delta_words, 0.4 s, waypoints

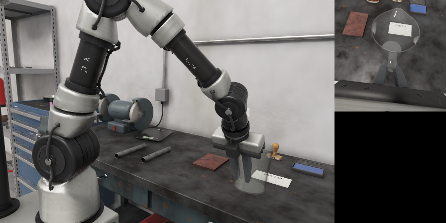R 234 314 657, 29 88 39, 79 1 -61, 22. Camera 397, 0 19 98, 100 -3 0

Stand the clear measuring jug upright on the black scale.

R left 30 up 59 away 64 ccw 5 close 22
